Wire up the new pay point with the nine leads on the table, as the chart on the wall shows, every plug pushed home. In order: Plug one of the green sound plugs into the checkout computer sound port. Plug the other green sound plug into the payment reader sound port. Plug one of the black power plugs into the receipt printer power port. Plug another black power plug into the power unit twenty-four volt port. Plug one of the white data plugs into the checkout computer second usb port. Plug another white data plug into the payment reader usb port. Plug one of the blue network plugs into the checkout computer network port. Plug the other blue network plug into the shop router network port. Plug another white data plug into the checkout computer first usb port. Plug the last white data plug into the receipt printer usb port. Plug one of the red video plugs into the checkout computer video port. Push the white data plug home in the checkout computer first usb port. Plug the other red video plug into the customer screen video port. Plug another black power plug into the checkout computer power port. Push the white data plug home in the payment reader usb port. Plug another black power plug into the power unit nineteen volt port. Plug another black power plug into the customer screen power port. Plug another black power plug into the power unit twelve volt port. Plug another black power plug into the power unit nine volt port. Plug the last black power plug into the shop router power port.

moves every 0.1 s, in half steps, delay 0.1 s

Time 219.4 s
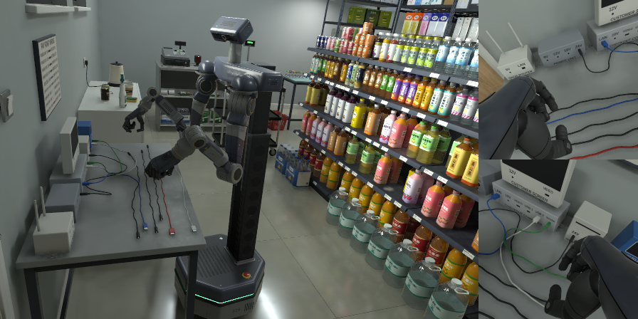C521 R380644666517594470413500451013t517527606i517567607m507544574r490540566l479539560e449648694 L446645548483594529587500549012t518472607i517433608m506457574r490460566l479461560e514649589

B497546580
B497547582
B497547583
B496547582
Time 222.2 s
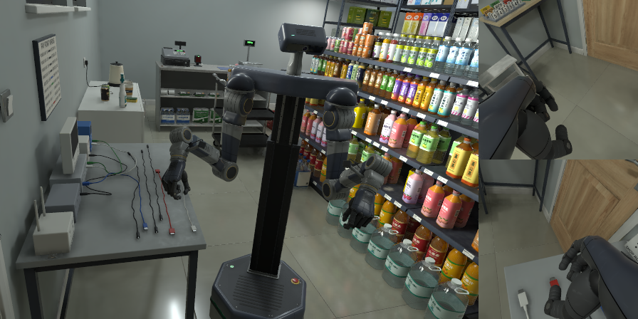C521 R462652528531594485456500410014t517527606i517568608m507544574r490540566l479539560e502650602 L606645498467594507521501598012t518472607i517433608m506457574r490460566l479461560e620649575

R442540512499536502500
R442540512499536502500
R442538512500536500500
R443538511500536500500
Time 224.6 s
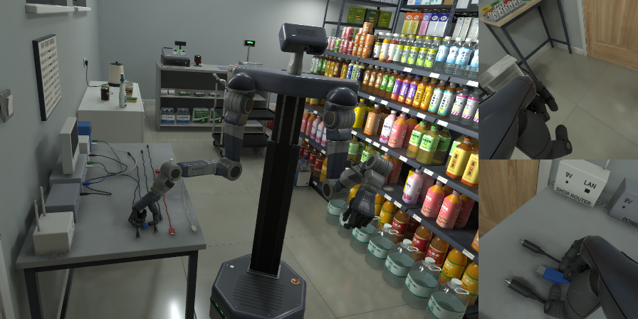C521 R431684525513593466408499461012t518528606i517565608m507544574r490540566l479539560e505650605 L606645498466594507521501598012t518472607i517433608m506457574r490460566l479461560e620649575

Rt499504500i500495500
hold
Rt499500500i501495500
Rt499497501i501496501
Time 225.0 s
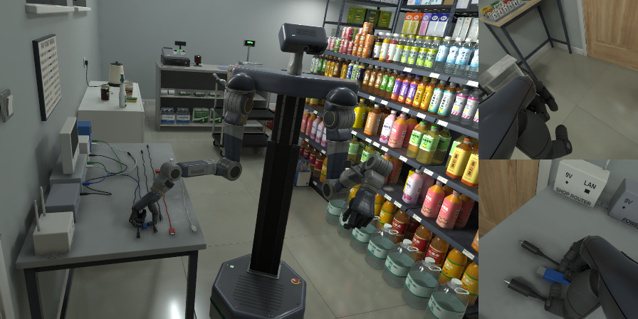C521 R431685525513593466408499461008t518530605i518561607m507544574r490540566l479539560e505650605 L606645498466594507521501598012t518472607i517433608m506457574r490460566l479461560e620649575

Ri500496501
R504516505501500498500i500496501
R506516505i500496500
Ri500495500
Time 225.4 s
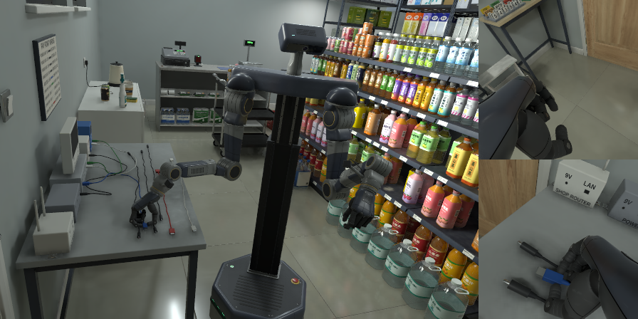C521 R430685525513593466408499462007t518528605i519557608m507544574r490540566l479539560e505650605 L606645497467594506521501598012t518472607i517433608m506457574r490460566l479461560e620649575

hold
Rt500506499i501494497m500500499r500500499l500500499
Rt501514495i503488492m500500497r500500497l500500497
Rt501520491i504483488
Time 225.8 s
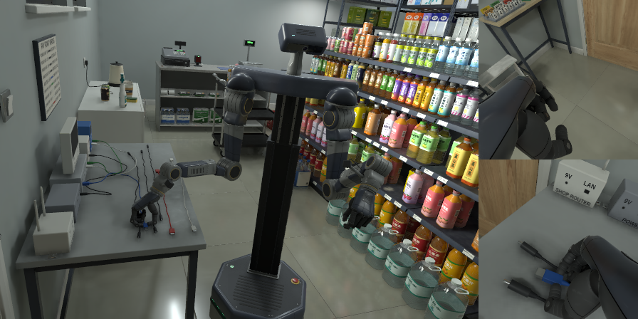C521 R431685525513593466408499461005t519530606i519557607m507544573r490540565l479540559e505650605 L606645498466594506521501598012t518472607i517433608m506457574r490460566l479461560e620649575

Rt501519491i504481488m500500497r500500497l501500497
R502510504t501519490m500500497r500500497l501501498
R502500504i504479487m500500497l501501498
R502476504t501519489m500500497r500500497l500500498
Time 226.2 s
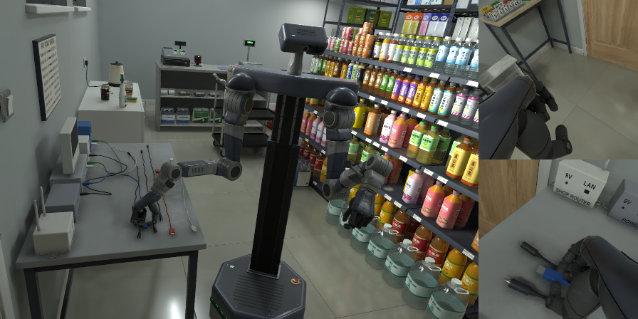C521 R431684525513593467408499461003t519532607i519557609m507544569r490540561l479540555e505650605 L606645497467594507521501598012t518472607i517433608m506457574r490460566l479461560e620649575

R503444502i504478485m500500497l500500498
R502418501t500516491i503481488m500500497r500501497l500500498
R500410503t500512493i503485491m500500497r500501497l500501498
R500432503t500510494i502486492m500500497l500501498
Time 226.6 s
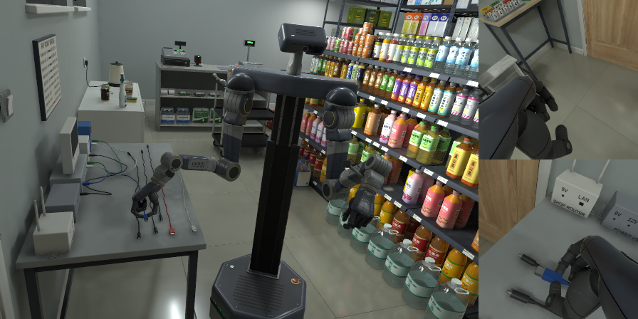C521 R431669525513593467408499461003t519532607i518557610m507544565r490541558l479541553e503650602 L606645498467594506521501598012t518472607i517433608m506457574r490460566l479461560e620649575

R499468502t500513492i503485490m500501498r500501498l500501498
Rt500512493i503485491m500501498
Rt500509494i502487492r499501499
Rr499502499
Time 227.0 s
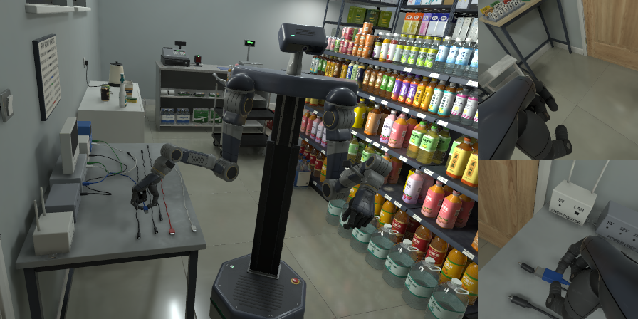C521 R431665525514593467408500461004t519532607i519557610m507545562r490542556l478542551e502649600 L606645497467594507521501598012t518472607i517433608m506457574r490460566l479461560e620649575

hold
Rt500509495r500501500
hold
hold
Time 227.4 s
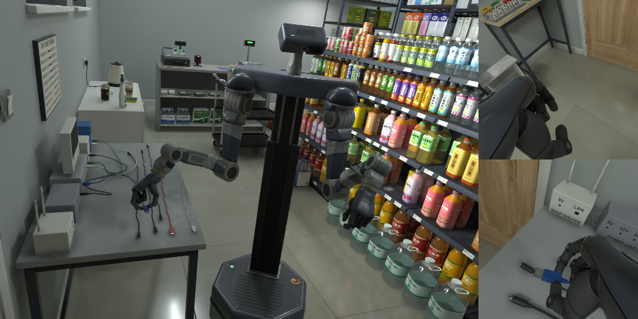C521 R431665526514593467408500461003t518533607i521557610m507545562r490543556l478542551e502649600 L606645497467594507521501598012t518472607i517433608m506457574r490460566l479461560e620649575

B504499500
B514495500
B526491500
B538487500
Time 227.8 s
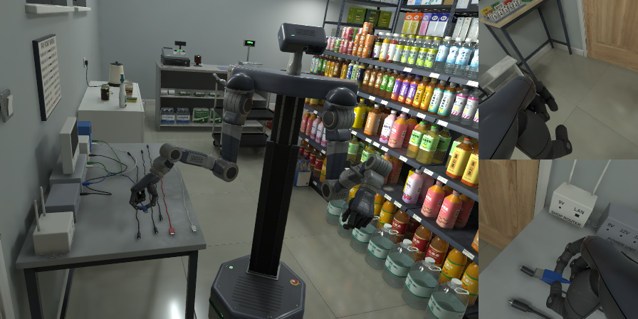C521 R429664521513593466408499461003t518533607i521557610m507545562r490543556l478542551e499649595 L604645493466594506521501598012t518472607i517433608m506457574r490460566l479461560e617649570

B546484500
B550482500
B550482501
B546484501
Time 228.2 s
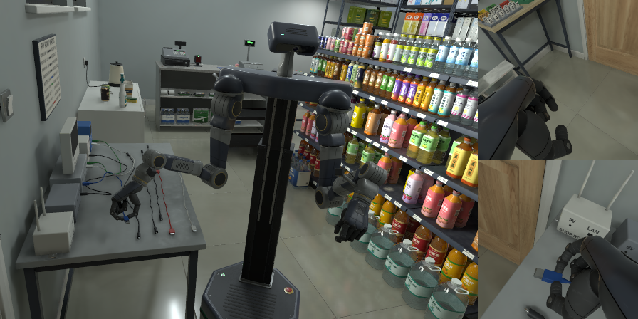C521 R416666501514593467408500461003t518533607i521557610m507545562r490543556l478542551e487649576 L591645473467594507521500598012t518472607i517433608m506457574r490460566l479461560e605649551

Rt502509495 B538486500
B528490500
B515495500
hold
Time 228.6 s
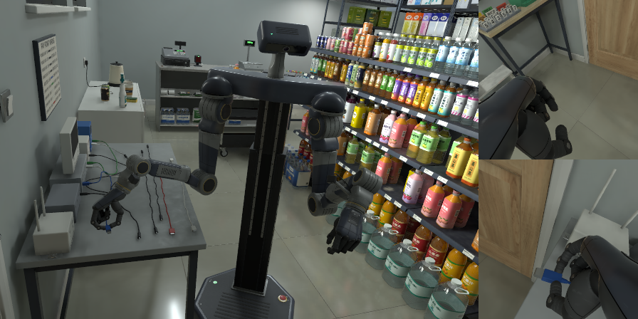C521 R408666489514593467408500461003t518533607i521557610m507545562r490543556l478542551e480649565 L583645461467594507521500598012t518472607i517433608m506457574r490460566l479461560e598649540

hold
hold
hold
hold
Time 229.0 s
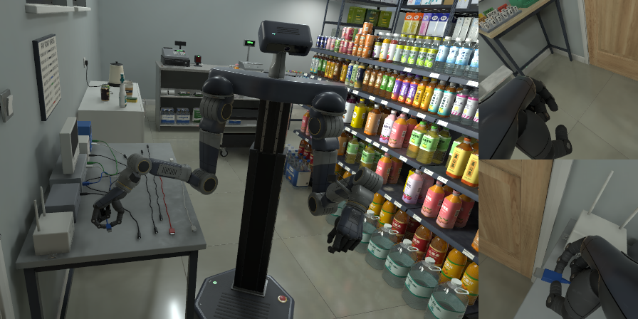C521 R409665490514593467408500461003t518533607i521557610m507545562r490543556l478542551e480649565 L585645462466594506521501598012t518472607i517433608m506457574r490460566l479461560e598649540

hold
hold
hold
hold
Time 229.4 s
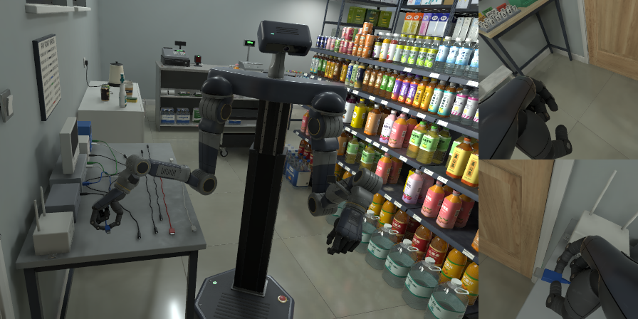C521 R409665490514593467408500461003t519533607i521557610m507545562r490543556l478542551e480649565 L584645462467594506521501598012t518472607i517433608m506457574r490460566l479461560e598649540

hold
hold
R497500510500514500500t502509495
R495500521500530500500
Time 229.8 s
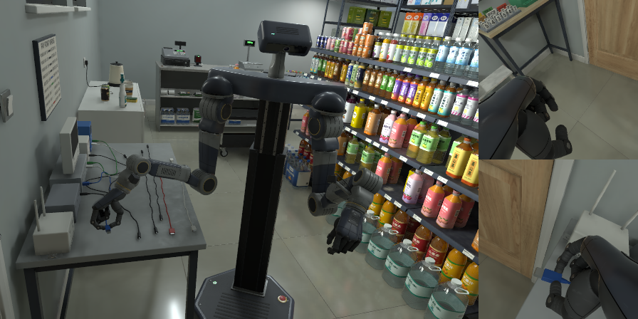C521 R409665490512593467406500465003t519533607i521557610m507545562r490543556l478542551e481649565 L584645462467594507521501598012t518472607i517433608m506457574r490460566l479461560e598649540

R494500525500536500500
R494502525500538500500
R492502524500538500500
R492502524500538500500
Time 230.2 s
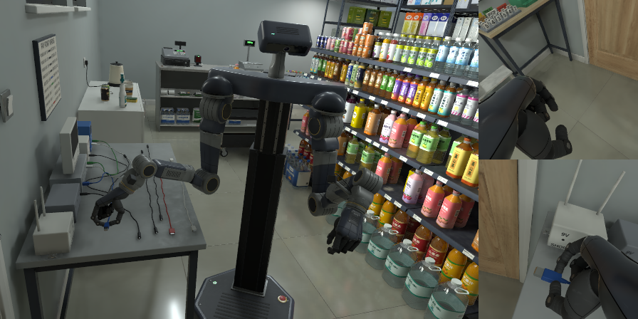C521 R407666496502593464400500493003t519532607i521557610m507545562r490543556l478542551e483650567 L584645462467594506521501598012t518472607i517433608m506457574r490460566l479461560e598649540

R492502524502538501500
R492500524502538501500
R494500523500536500500
R492502524500538500500
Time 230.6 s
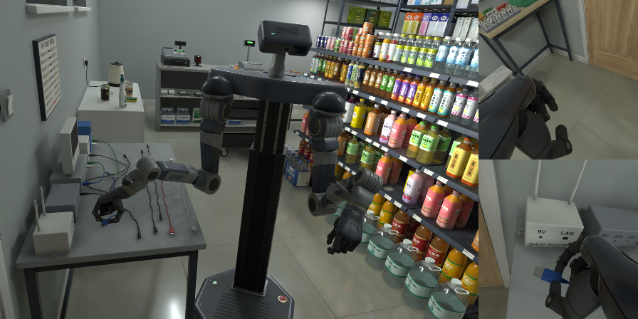C521 R405666501492593465402499521003t519532607i521557610m507545562r490543556l478542551e484650567 L584645462467594506521501598012t518472607i517433608m506457574r490460566l479461560e598649540

R492502524500538500500
R492502521500538500500
R492502521500536500500t503509495
R494502523500536500500
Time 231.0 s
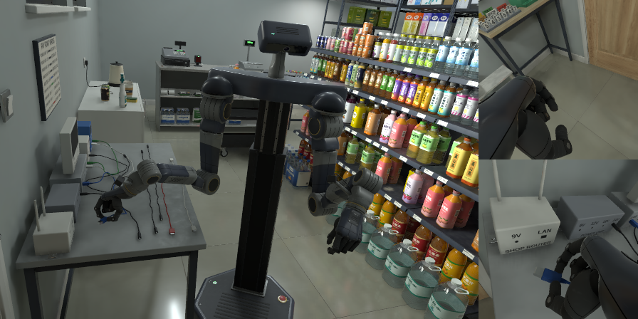C521 R402667505482593469412499548003t519532607i521557610m507545562r490543556l478542551e483649564 L584645462467594506521501598012t518472607i517433608m506457574r490460566l479461560e598649540

R494502523500536500500
R492502521500536500500
R492506514503536500500
R493508507503536500500
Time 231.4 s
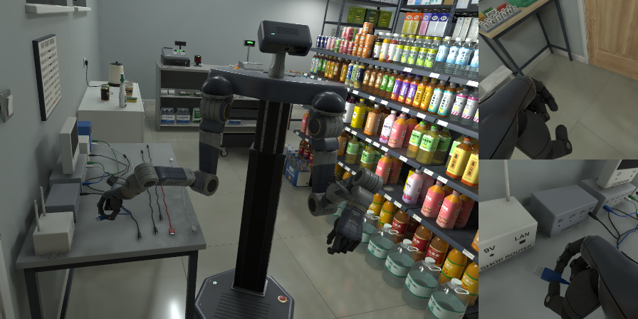C521 R400668510474593475429499570004t521532607i521557610m507545562r490543556l478542551e481648559 L584645462467594506521501598012t518472607i517433608m506457574r490460566l479461560e598649540

R494510501500536500500
R496514499500538500500
R496514499500538500500
R494514498500536500500
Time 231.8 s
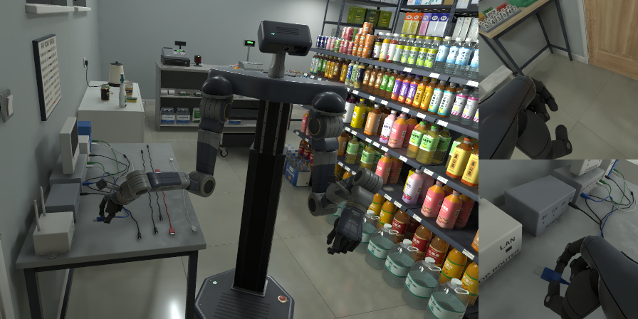C521 R399671510468593484452499588004t521532607i521557610m507545562r490543556l478542551e478646551 L584645462467594506521501598012t518472607i517433608m506457574r490460566l479461560e598649540

R494514498500536500500
R494512498500534500500
R497506498500520500500
R500502500
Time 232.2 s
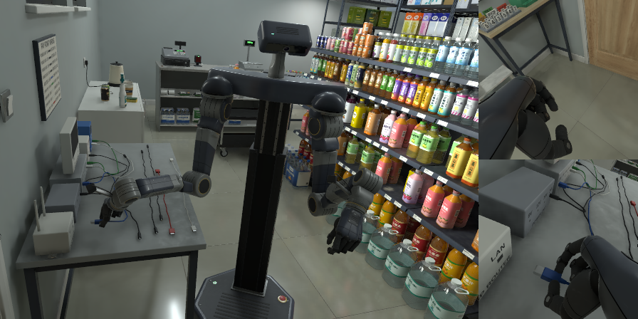C521 R398673509465593492473498596004t521532607i521557610m507545562r490543556l478542551e475642543 L584645462467594507521501598012t518472607i517433608m506457574r490460566l479461560e598649540

R502500504500502500500
hold
hold
R477504494501498498500
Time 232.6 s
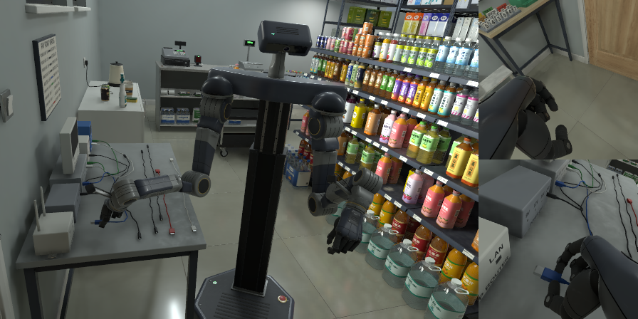C521 R398674509465593492474498596004t521532607i521557610m507545562r490543556l478542551e475642543 L584645462467594506521501598012t518472607i517433608m506457574r490460566l479461560e598649540

R455508487502496497500
R451508487502496497500
R458504490502496497500t501511494i501485490m500500501
R469500492t501513493i501483489
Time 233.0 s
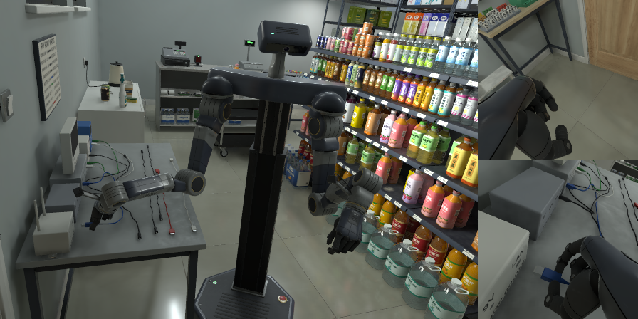C521 R388675506468594493471497596004t521532607i520557610m507545562r490543556l478542551e469638538 L584645462467594507521501598012t518472607i517433608m506457574r490460566l479461560e598649540

R479498495i502484490
R490498497t501509495i503488493
hold
hold
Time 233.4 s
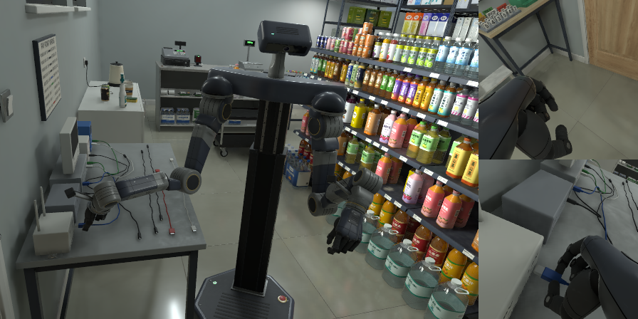C521 R385675505468594493471497596004t521532607i524557610m507545563r490543556l478542551e466636536 L584645462467594506521501598012t518472607i517433608m506457574r490460566l479461560e598649540

Ri497486490
hold
hold
Ri501488493
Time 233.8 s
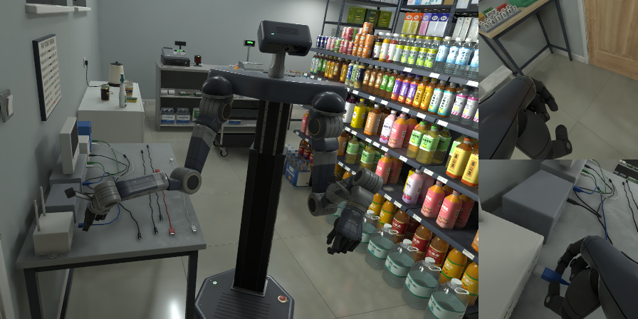C521 R385675505468594493471497596004t521532608i518556609m507545563r490543556l478542551e466636536 L584645462467594507521501598012t518472607i517433608m506457574r490460566l479461560e598649540

hold
R500500503500502500500
R502500501498512496500
R503498502497522490500
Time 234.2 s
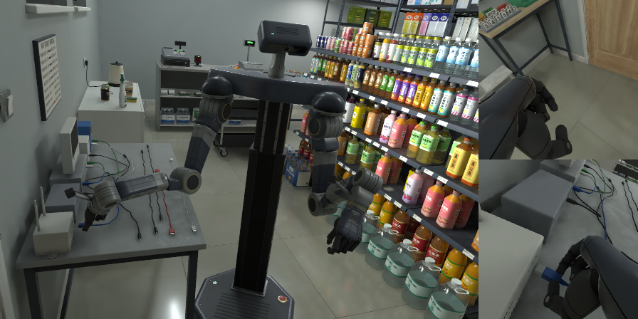C521 R385676505469595494474498597004t521532607i518556609m507545563r490543556l478542551e466635535 L584645462467594506521501598012t518472607i517433608m506457574r490460566l479461560e598649540

R503496502497526488500
R503498502497524488500
R503498502497514493500
hold
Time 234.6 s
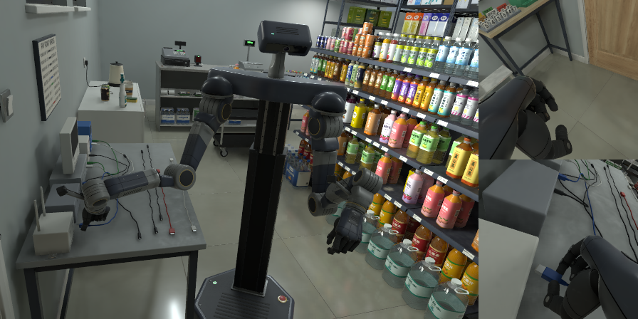C521 R386676505475597496490501599004t521532607i518556609m507545563r490543556l478542551e461630531 L584645462467594507521501598012t518472607i517433608m506457574r490460566l479461560e598649540

Rt499509495
hold
hold
R499500502502488504500
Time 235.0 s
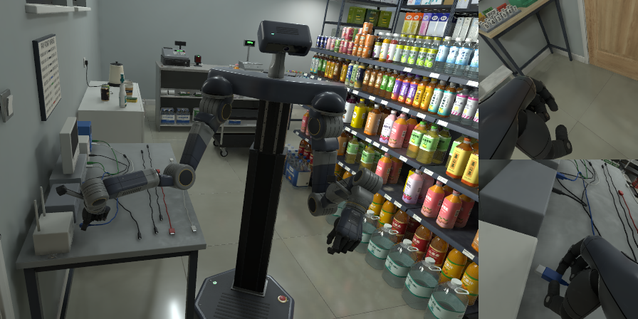C521 R386676506475597496490501599004t521532607i518556609m507545563r490543556l478542551e461630531 L584645462467594506521501598012t518472607i517433608m506457574r490460566l479461560e598649540

R496500502503476510500
R498498503503472512500
R499498502505470514500
R499498502505470514500
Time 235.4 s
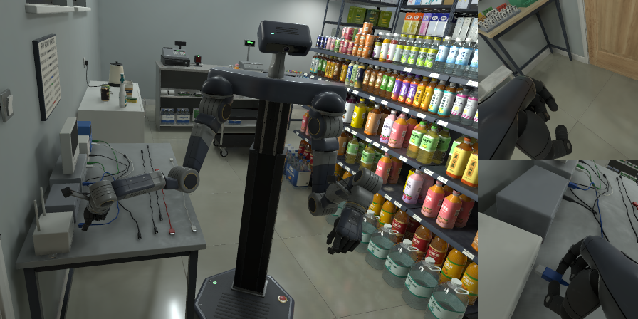C521 R385676506468595494470497595004t521532607i518557609m507545563r490543556l478542551e466636536 L584645462467594507521501598012t518472607i517433608m506457574r490460566l479461560e598649540

R496498502503474512500
R496498499503484507500
R496500499500494503500
R496500499
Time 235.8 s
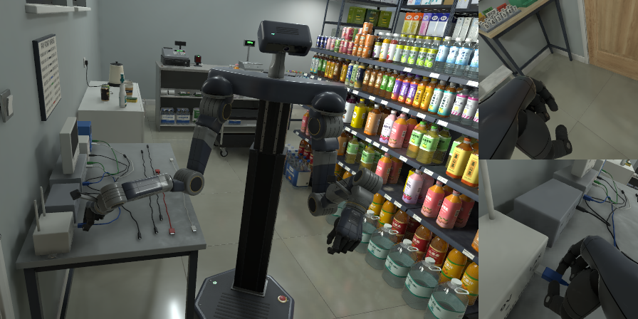C521 R384675505464593491459493591004t521532607i518557609m507545563r490543556l478542551e469639541 L584645462467594506521501598012t518472607i517433608m506457574r490460566l479461560e598649540

R496500502
R494498501t498509495
R494498501
R493498500
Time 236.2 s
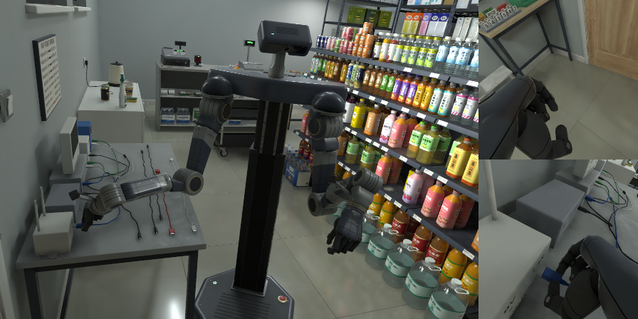C521 R383676505464593491459493591004t520532608i518557610m507545563r490543556l478542551e468639540 L584645462467594506521501598012t518472607i517433608m506457574r490460566l479461560e598649540

R493498500
R494498498t500512494i503486491
Rt500514492i503484489
Rt501516491i504482488
